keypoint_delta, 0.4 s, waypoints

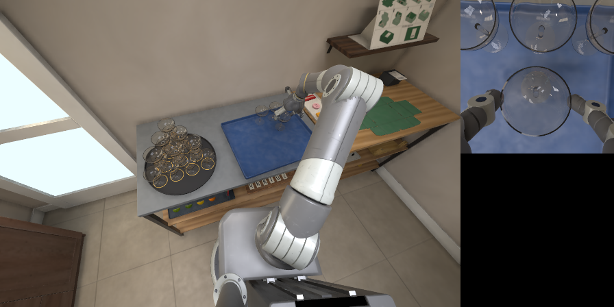R 338 731 759, -9 97 25, 94 0 33, 84, tips 0 -57 176, 30 105 171, 0 51 178, -30 106 171. Camera 859, 0 84 55, 100 0 0

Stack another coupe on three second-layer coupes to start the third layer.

R456435470514499502484499497t500505500i500495503m500493499r500497502
